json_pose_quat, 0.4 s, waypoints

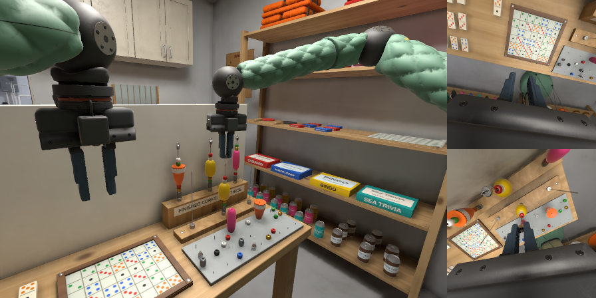R 709 56 227, 0 0 -100, -25 -97 0, 11. L 568 410 257, 0 0 -100, 5 -100 0, 24. Camera 215 438 401, 77 -58 -25, -60 -80 3
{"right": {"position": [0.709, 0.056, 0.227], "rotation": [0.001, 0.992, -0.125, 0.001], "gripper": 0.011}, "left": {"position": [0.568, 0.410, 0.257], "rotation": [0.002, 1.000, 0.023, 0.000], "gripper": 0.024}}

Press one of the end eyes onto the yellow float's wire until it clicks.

{"right": {"position": [0.709, 0.056, 0.204], "gripper": 0.000}, "left": {"position": [0.568, 0.411, 0.257]}}
